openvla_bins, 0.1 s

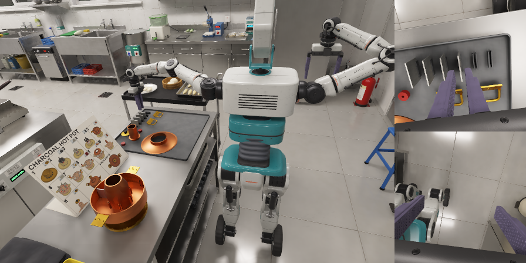R 659 -297 1266, 8 82 57, 96 8 -25, 128. L -393 -168 1640, 8 82 56, 30 -56 77, 18. Base. Camera 859, -8 -82 -57

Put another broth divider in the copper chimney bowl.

128 128 128 128 128 128 255 128 133 131 128 128 128 36 128 128 128
